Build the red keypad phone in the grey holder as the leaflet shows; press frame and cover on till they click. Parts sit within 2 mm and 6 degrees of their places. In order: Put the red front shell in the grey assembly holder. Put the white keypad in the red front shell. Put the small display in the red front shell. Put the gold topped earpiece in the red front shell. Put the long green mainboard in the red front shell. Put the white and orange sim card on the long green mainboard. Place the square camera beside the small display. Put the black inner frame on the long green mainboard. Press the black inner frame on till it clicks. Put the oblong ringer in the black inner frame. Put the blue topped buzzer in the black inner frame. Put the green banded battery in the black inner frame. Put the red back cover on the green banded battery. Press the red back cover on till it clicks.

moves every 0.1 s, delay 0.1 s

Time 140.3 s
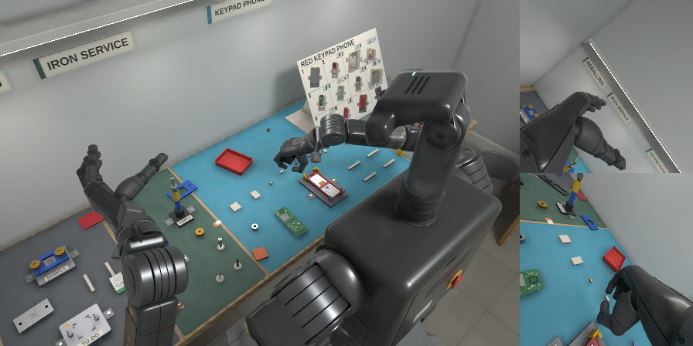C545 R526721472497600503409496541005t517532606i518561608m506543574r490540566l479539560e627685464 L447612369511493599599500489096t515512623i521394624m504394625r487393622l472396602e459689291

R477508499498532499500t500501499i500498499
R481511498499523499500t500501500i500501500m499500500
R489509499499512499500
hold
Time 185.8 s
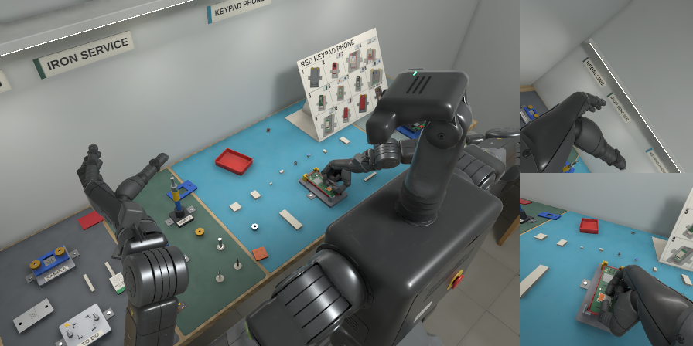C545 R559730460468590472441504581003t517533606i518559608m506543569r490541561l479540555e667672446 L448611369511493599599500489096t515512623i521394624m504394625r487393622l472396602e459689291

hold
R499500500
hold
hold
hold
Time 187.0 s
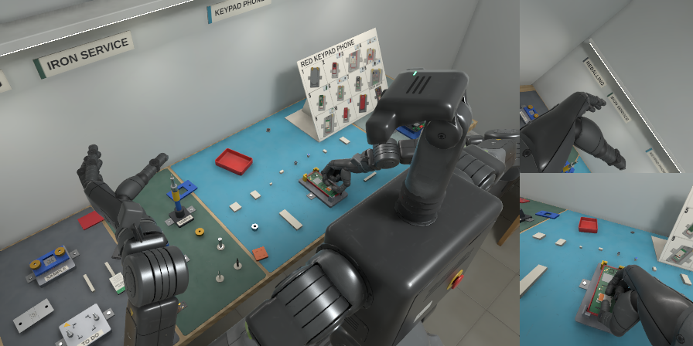C545 R559731460469591472442505581003t517533606i518559608m506543569r490541561l479540555e666673446 L447611369511493599599500489096t515512623i521394624m504394625r487393622l472396602e459689291

R500502500
hold
hold
hold
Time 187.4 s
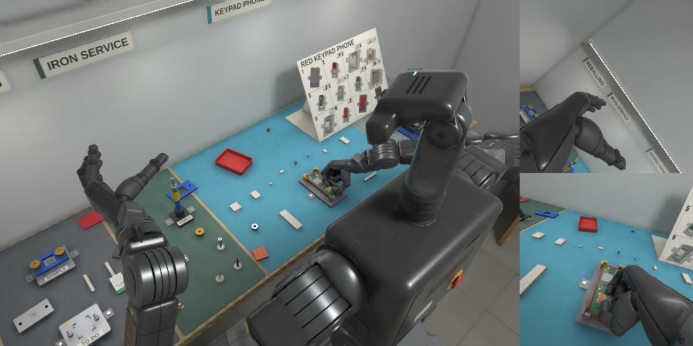C545 R559731460469591472442506581003t517533606i518559608m506543569r490541561l479540555e666673446 L448611369511493599599500489096t515512623i521394624m504394625r487393622l472396602e459689291

hold
hold
hold
hold
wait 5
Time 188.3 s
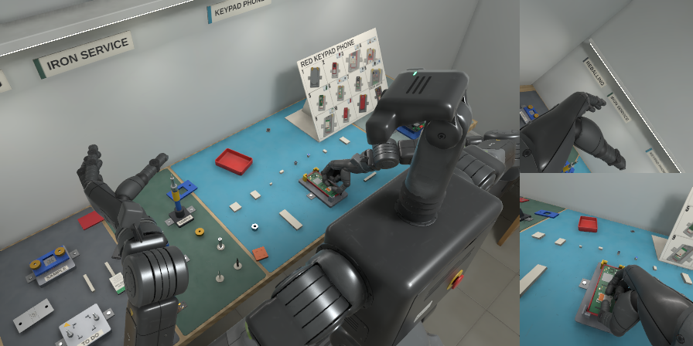C545 R559731460469591472442506581003t517533606i518559608m506543569r490541561l479540555e666673446 L447611369511493599599500489096t515512623i521394624m504394625r487393622l472396602e459689291

hold
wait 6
Rt501502500m500501499
Rt500501500i500499499
R500500500t500500499i500501500m500500501
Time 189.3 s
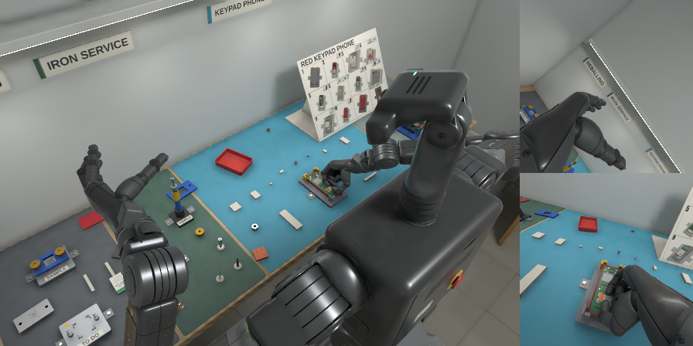C545 R559731460469591472442506581003t518533607i518559608m506543569r490541561l479540555e666673446 L447611369511493599599500489096t515512623i521394624m504394625r487393622l472396602e459689291

Rt500499499m500499501
Rt500498500i500502501
Rt500497500i500503500
Rt500499500
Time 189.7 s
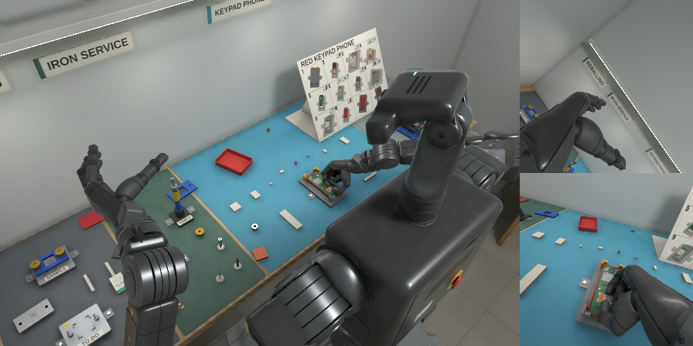C545 R559731460469591471442506581004t518532606i518559608m506543569r490541561l479540555e666673446 L448611369511493599599500489096t515512623i521394624m504394625r487393622l472396602e459689291

Ri499503500
hold
R500493502
R502484503
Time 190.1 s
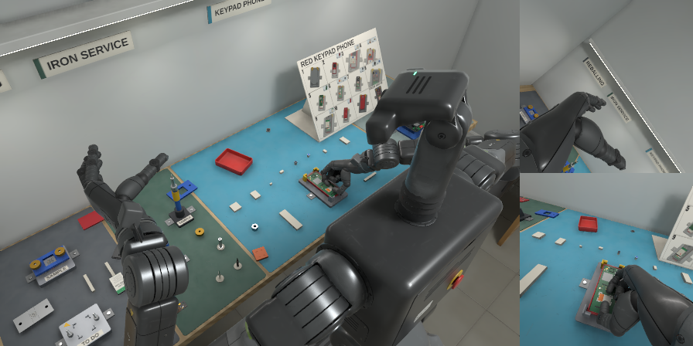C545 R559731460469591471442506581007t518531606i518563607m506543569r490541561l479540555e666673446 L448611369511493599599500489096t515512623i521394624m504394625r487393622l472396602e459689291

R505475505m500500501r500500501l500500501
R509473506m500500503r500500502l500499502
R508478506m500500504r500499503l500499503
Rr500500502
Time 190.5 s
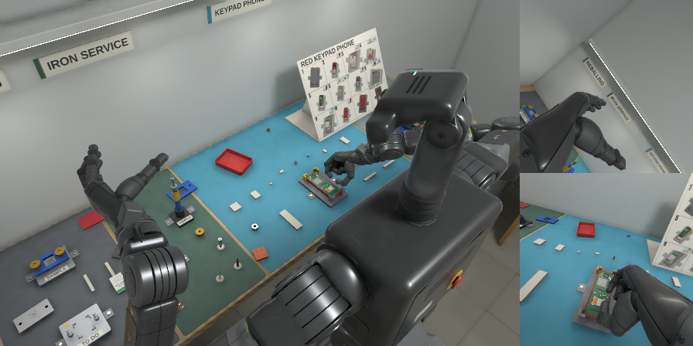C545 R562722462469591472442506581007t518531606i518563608m506543571r490541563l479540557e668665448 L448611369511493599599500489096t515512623i521394624m504394625r487393622l472396602e459689291

Rr500500502l500500502
R499500500m500501501r500500502
Rm500501501
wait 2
R493499509502500499500t500501500
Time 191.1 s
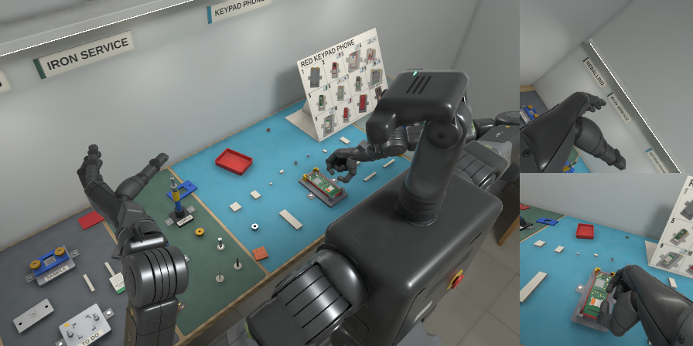C545 R562721462469591471442506581008t518531606i518563608m506544574r490540566l478539559e669660448 L448611369511493599599500489096t515512623i521394624m504394625r487393622l472396602e459689291

R486499519503500498500t500502499i500498499m500500499r500500499l501500499
R476499531507499494500t500502500i500498500m500500501r499500500l501500500
R469500538510498490500t500501500i500498500m499500500r500500499
R463499542514497486500t500501500i500498500m500500498r500500498l500500498
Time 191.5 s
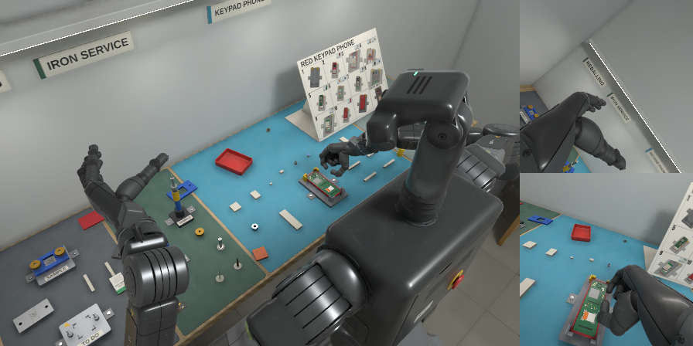C545 R556721471474594477442504581005t518533606i518562608m506544574r490540566l479539559e664671449 L448611368511493599599501489096t515512623i521394624m504394625r487393622l472396602e459689291

R461500544515497484500t500499500i500499500m500500501r500500501l500500501
R462502542515497485500t500501499i500498499m500500499r500500499l500500499
R466505538513498488500t500500501i500500501m500500502r500500501l500500501
R476509529509498492500t500500501m500500501r500500501
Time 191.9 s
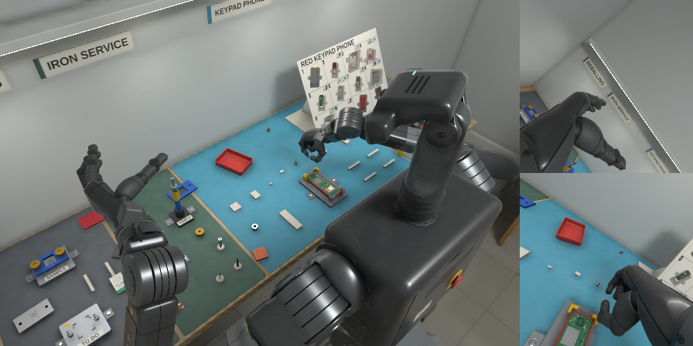C545 R543721488494600494438501579004t518533605i518560607m506543573r490540565l479539558e640688457 L447612369511493599599500489096t515512623i521394624m504394625r487393622l472396602e459689291

R485511520505499495500
R494508511i500500499
Ri500500499
hold
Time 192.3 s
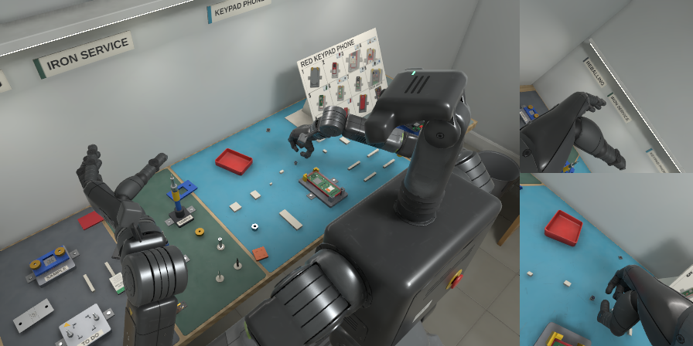C545 R537725495500600500437500578004t518533607i518561608m506543574r490540566l479539559e629691460 L447612369511493599599500489096t515512623i521394624m504394625r487393622l472396602e459689291

hold
R501500500
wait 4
R501500500
hold
hold
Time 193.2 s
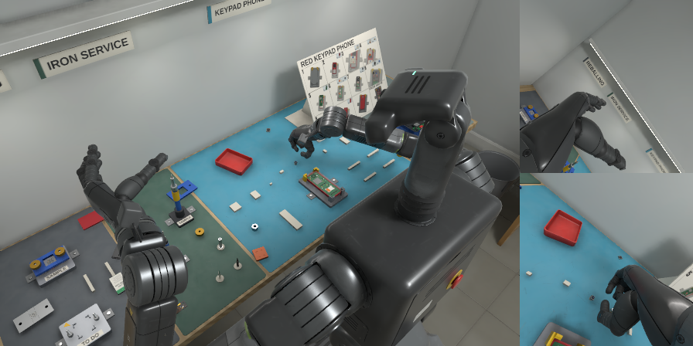C545 R537725495500600500438500578005t518533607i518561608m506543574r490540566l479539559e629691460 L447612369511493599599500489096t515512623i521394624m504394625r487393622l472396602e459689291

hold
R498505499500499500500
R496512498500498500500
R494519496500497500500
R494520497500497500500
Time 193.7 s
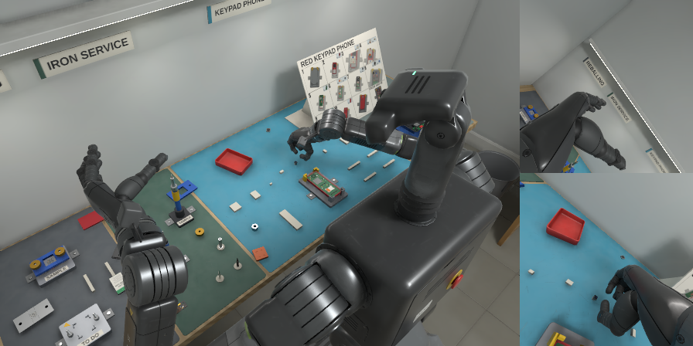C545 R536728495500600500436500577005t518533607i518561608m506543574r490540566l479539559e629692459 L447612369511493599599500489096t515512623i521394624m504394625r487393622l472396602e459689291

R496518498e499504498
R498513499
R500507500
hold
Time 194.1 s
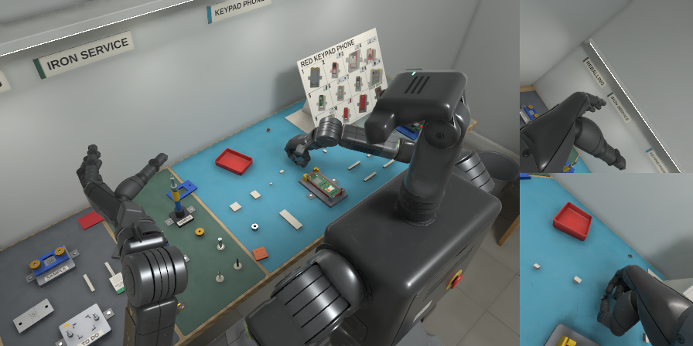C545 R535735494500600500434500576005t518533607i518561608m506543574r490540566l479539559e628694458 L447612369511493599599500489096t515512623i521394624m504394625r487393622l472396602e459689291

hold
hold
R500499500
R499499499
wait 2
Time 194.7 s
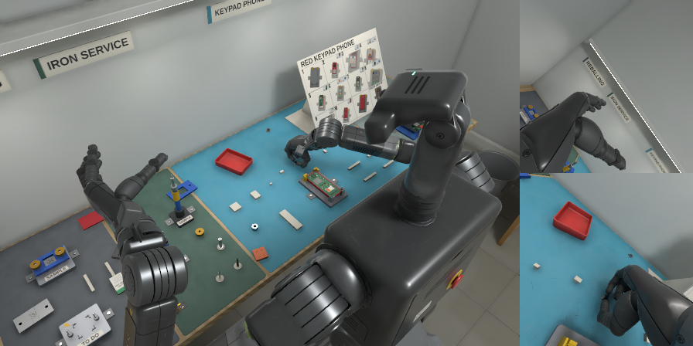C545 R535735494500600500435500576005t518533607i518561608m506543574r490540566l479539559e628694458 L447612369511493599599500489096t515512623i521394624m504394625r487393622l472396602e459689291

hold
Rt500503500i500497500
Rt500505500i501495500
hold
Ri501495500
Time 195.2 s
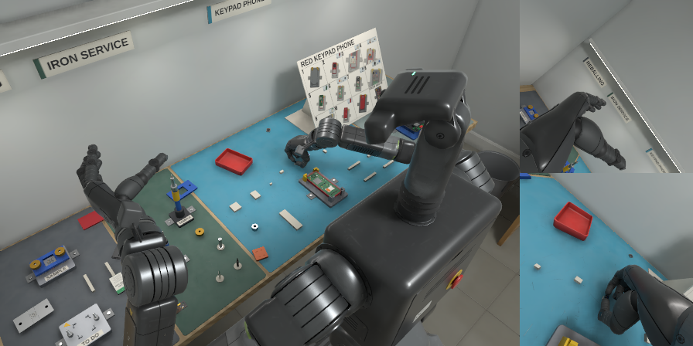C545 R534735494500600500435500576000t518536607i519558608m506543574r490540566l479539559e627694458 L447612369511493599599500489096t515512623i521394624m504394625r487393622l472396602e459689291

Rt500499500i500498500
Rt500499499i500498499m500500499r500500499
Rt500501498i500497498m500500497r500500497l500500497
R500497500i500498498l501500497
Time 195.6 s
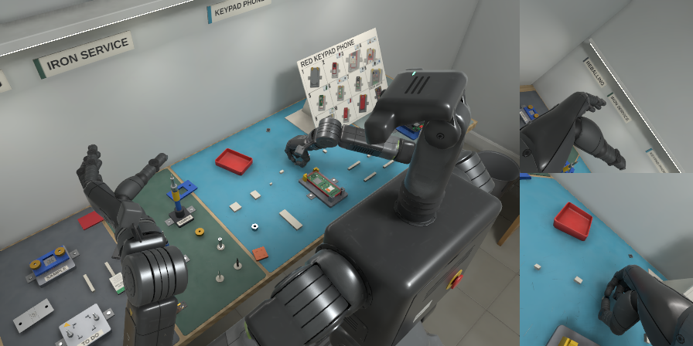C545 R534735494500600500435500576000t518536606i519555608m506543574r490540566l479539559e627694458 L447612369511493599599500489096t515512623i521394624m504394625r487393622l472396602e459689291

R500492500t501504498i501497498m500500497r500500497
R500485500i501497499m500500497r500500497l501501498
R501482501m500500497r500500497l500500498
R501480501m500500497r500500497l500500498
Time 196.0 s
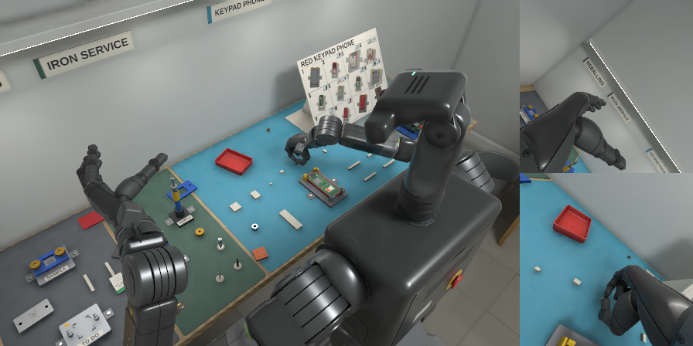C545 R534731493500600500435500576000t518536606i519555608m506544569r490540562l479540555e627693459 L447612369511493599599500489096t515512623i521394624m504394625r487393622l472396602e459689291

R501483500i500496498m500500497l500500498
R500489500m500500497r500501498l500501498
hold
hold
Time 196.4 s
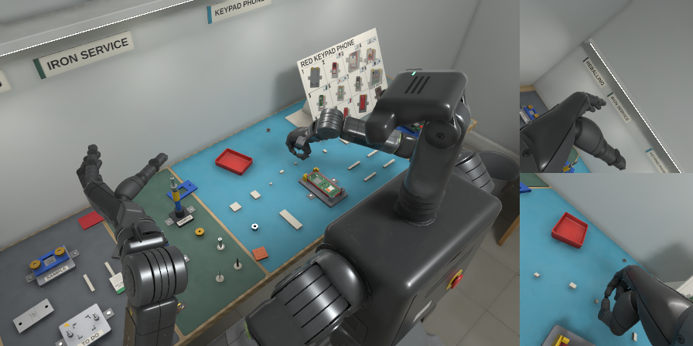C545 R534726494500600500435500576000t518536606i519555608m506544566r490540559l479540553e627691460 L447612369511493599599500489096t515512623i521394624m504394625r487393622l472396602e459689291

Rm500501499r499501499l500501499
hold
R503496497
R507489491
R514485481
R521486471500501500500
